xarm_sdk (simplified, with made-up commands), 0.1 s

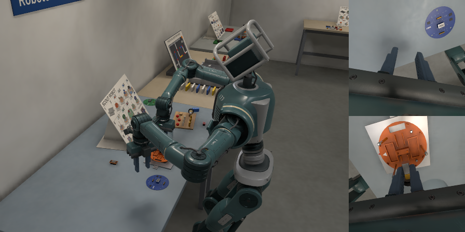R 392 54 945, -1 -3 -100, 100 -1 -1, 13. L 358 379 1022, -1 0 -100, -60 -80 1, 37. Base. Camera -77 1322 1819, 27 -84 -48, -94 -33 4
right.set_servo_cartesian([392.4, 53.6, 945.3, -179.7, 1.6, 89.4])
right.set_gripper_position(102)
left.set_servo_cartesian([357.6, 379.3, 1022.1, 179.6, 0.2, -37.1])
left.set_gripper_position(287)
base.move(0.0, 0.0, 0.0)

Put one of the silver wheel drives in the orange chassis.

right.set_servo_cartesian([392.4, 53.6, 931.3, -179.8, 1.5, 89.4])
right.set_gripper_position(0)
left.set_servo_cartesian([357.8, 379.2, 1022.2, 179.6, 0.2, -37.1])
base.move(-0.2, 0.1, 0.0)
